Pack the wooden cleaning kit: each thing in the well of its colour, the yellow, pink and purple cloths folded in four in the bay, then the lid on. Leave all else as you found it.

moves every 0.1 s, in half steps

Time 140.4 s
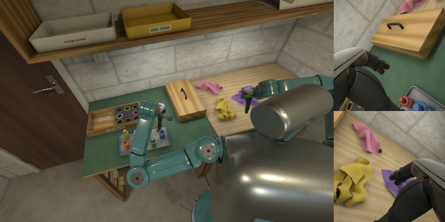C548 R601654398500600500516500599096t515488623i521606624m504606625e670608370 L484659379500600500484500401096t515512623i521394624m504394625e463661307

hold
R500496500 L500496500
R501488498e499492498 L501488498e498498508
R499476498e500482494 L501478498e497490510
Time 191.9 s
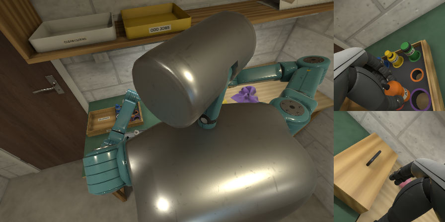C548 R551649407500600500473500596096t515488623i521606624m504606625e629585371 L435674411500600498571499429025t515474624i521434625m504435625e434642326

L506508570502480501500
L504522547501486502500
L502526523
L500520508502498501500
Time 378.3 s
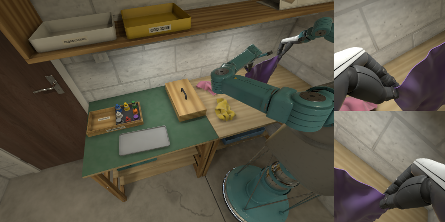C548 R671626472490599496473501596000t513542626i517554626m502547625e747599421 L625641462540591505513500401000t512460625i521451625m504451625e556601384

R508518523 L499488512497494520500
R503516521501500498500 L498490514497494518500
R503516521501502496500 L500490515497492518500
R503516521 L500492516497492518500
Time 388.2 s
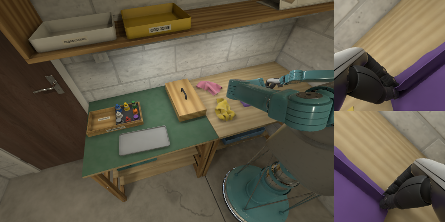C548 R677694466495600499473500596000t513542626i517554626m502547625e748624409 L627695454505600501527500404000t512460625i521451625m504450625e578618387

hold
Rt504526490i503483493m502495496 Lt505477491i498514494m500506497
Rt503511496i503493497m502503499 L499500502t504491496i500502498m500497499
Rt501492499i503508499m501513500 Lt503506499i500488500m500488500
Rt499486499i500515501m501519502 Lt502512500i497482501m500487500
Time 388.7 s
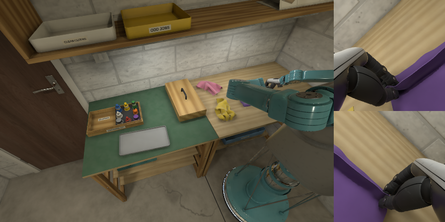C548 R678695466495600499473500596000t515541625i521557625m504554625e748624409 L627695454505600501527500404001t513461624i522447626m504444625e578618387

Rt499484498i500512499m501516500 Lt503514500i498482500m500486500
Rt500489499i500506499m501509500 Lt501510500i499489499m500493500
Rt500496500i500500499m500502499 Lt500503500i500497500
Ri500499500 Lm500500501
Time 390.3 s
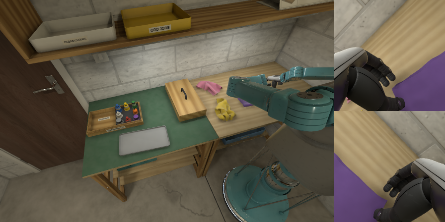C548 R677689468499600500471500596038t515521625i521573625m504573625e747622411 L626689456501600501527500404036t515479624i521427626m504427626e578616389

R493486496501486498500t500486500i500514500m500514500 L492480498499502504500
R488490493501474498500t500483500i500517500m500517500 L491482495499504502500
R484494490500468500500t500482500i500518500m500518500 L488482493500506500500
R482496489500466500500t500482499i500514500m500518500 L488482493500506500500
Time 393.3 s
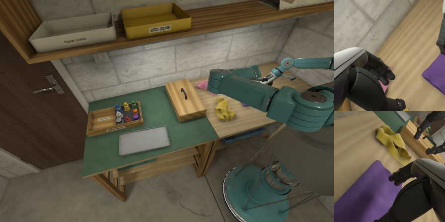C548 R656683452499600500402498479096t515490624i521603625m504604625e735614421 L610667445500600501502501400039t515480624i521426626m504426626e551600381

R500514500e495500503
R500522500 Le501492502
R499526502
R501528502
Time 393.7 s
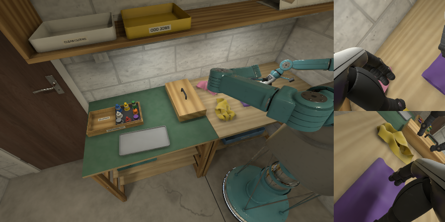C548 R656687453499600500402499480096t515490624i521603625m504604625e733615421 L610667445500600501502501400039t515480624i521426626m504426626e551599381

R500528500
R499528502
R499528502
R500520500
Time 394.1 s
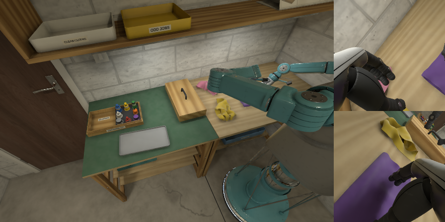C548 R656694453499600500402499480096t515490624i521603625m504604625e731618420 L610667445500600501502501400039t515480624i521426626m504426626e551599381

R500512500
R500506500
hold
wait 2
R500502500
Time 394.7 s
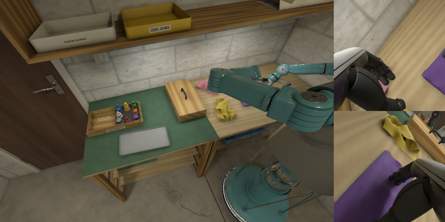C548 R656695453499600500402499480096t515490624i521603625m504604625e730619420 L610667445500600501502501400039t515480624i521426626m504426626e551599381

hold
R500504500
hold
R500504500
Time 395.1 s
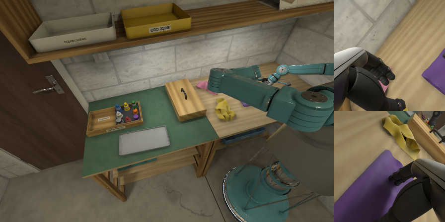C548 R656696453499600500402499480096t515490624i521603625m504604625e730620420 L610667445500600501502501400039t515480624i521426626m504426626e551599381

R500504500500502500500
R505504497500508500500
R512504495501514498500
R520504493501522498500t501500500
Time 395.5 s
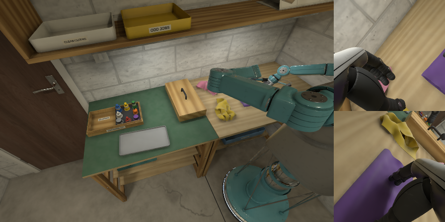C548 R657696453499600500401499485096t514490624i521603625m504606625e732619419 L610667445500600501502501400039t515480624i521426626m504426626e551599381

R525504492500530500500
R527504491498532499500m500498501
R528504489498532499500
R526504488500534500500m500497501
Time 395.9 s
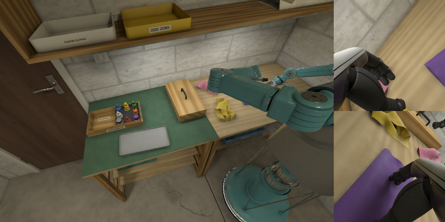C548 R662696451499600500400499507096t515490624i521603625m504607625e741617417 L610667445500600501502501400039t515480624i521426626m504426626e551599381

R525504490500534500500t502499500
R527504491498532499500m500496500
R528504489498532499500
R528504489500534500500m500497500
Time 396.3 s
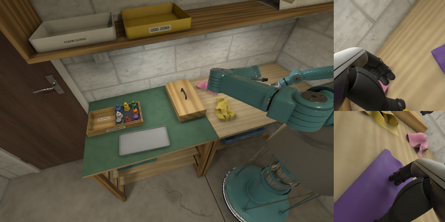C548 R668696449499600500405499531096t516489623i521603625m504604625e748615414 L610667445500600501502501400039t515480624i521426626m504426626e551599381

R528504489500534500500
R526504488499534498500
R525504490499534498500t500501500
R527506491500534500500
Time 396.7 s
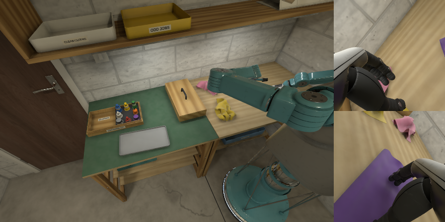C548 R673696447499600500415499553096t516489624i521603625m504604625e754619408 L610667445500600501502501400039t515480624i521426626m504426626e551599381

R527504491500534500500
R530504489501534498500
R527506491501532498500m500499501
R527504491498532499500
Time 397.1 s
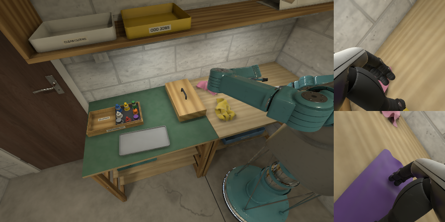C548 R678696445499600501431499572096t515490623i521603625m504604625e759622401 L610667445500600501502501400039t515480624i521426626m504426626e551599381

R527504491498534499500
R528506489500534500500t500499499
R528506489501534498500
R527504491499534498500
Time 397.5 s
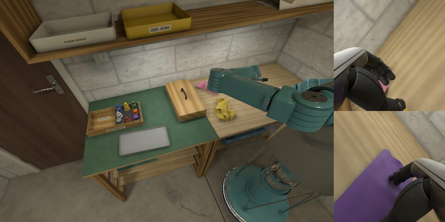C548 R684696443499600501450498587096t515490623i521603625m505605625e761624396 L610667445500600501502501400039t515480624i521426626m504426626e551599381

R527504491498534499500t500500499m499498500
R526506488498534499500t500501500
R524504486499532498500t500501501
R523504483499522498500m499497501
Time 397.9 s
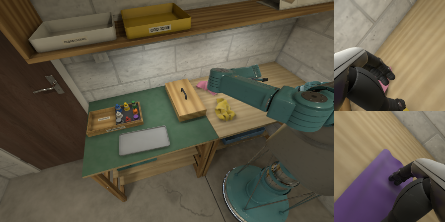C548 R689696441499600501472498596096t515490623i521603625m504605625e762627392 L610667445500600501502501400039t515480624i521426626m504426626e551599381

R521504483498512499500
R520504480498506499500t500499501
R518506478
R514506477t500499500
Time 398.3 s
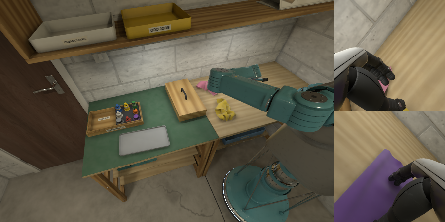C548 R692696437499600502477498597096t515489623i521603625m504604625e765626390 L610667445500600501502501400039t515480624i521426626m504426626e551599381

R515504475
R517504476
R514506477
R511504482m500498500
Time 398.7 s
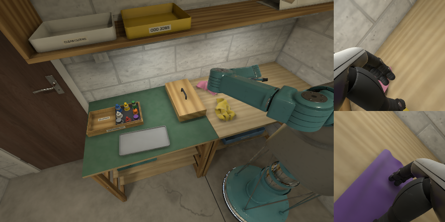C548 R695696432499600502477498597096t515490624i521603625m504604626e768624387 L610667445500600501502501400039t515480624i521426626m504426626e551599381

R507504488
Rt499499500
hold
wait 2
R503504497
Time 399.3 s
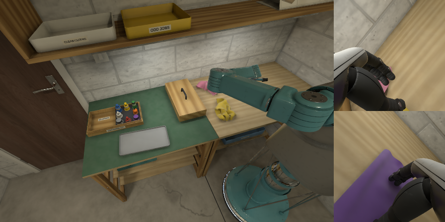C548 R696696431499600501477499597096t515489623i521603625m504604625e769623387 L610667445500600501502501400039t515480624i521426626m504426626e551599381

R503504495
R502504492
R503504490
R503504490
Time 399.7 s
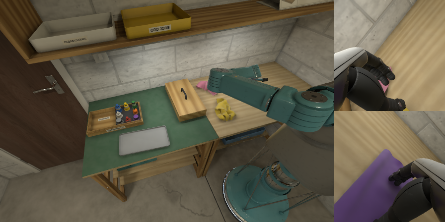C548 R696696430499600501477499597096t515489623i521603625m504604625e769623386 L610667445500600501502501400039t515480624i521426626m504426626e551599381

Rt500501500
hold
Rt501501500m501498500
hold
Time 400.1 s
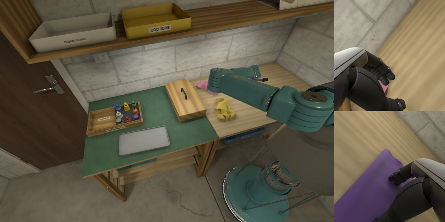C548 R697696429500600501477499597096t515490623i521603625m504604625e769623386 L610667445500600501502501400039t515480624i521426626m504426626e551599381

R500498500500500500500t500507501i500496500m500494500
R501496496502500501500t500512501i500490500m500489500
R503490495504500501500t500513501i500490500m500487500
R503482495506498502500m500488501
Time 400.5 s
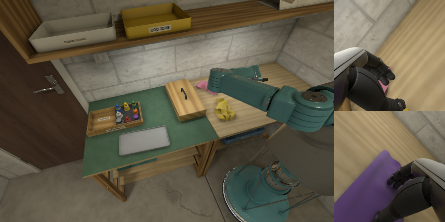C548 R697695429499600503477497597075t515502627i521592626m504592625e770622385 L610667445500600501502501400039t515480624i521426626m504426626e551599381

R502476494508496502500i500493499m500488500
R502474492510498503500t500502498i500489500m500488500
R503476488512498503500t500507499i500489500m500488500
R507480483514498502500t500511500i500488500m500495500
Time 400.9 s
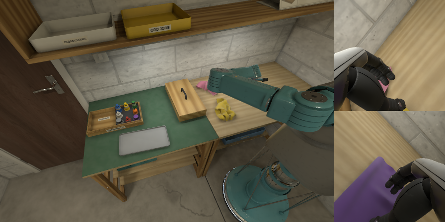C548 R698689427497599511475488596056t515508624i521581626m504578625e773619384 L610667445500600501502501400039t515480624i521426626m504426626e551599381

R509486473520498503500t500511500i500495500m500495500
R510492463525498507500t500509500i500495500
R511496457527500507500i500495499m500495499
R512500454527500507500t500499500i500498500m500499500
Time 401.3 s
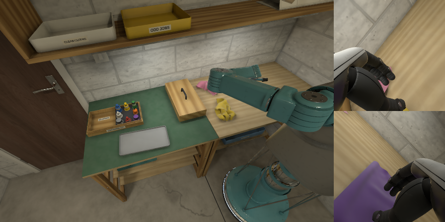C548 R700687419492595529475470592040t515518624i521574625m504573625e776618377 L610667445500600501502501400039t515480624i521426626m504426626e551599381

R514500454527498507500t500501500i500498500m500499500
R514500454527498507500i500501500m500501500
R511502457529500508500t500502500m500501500
R511508459529500508500
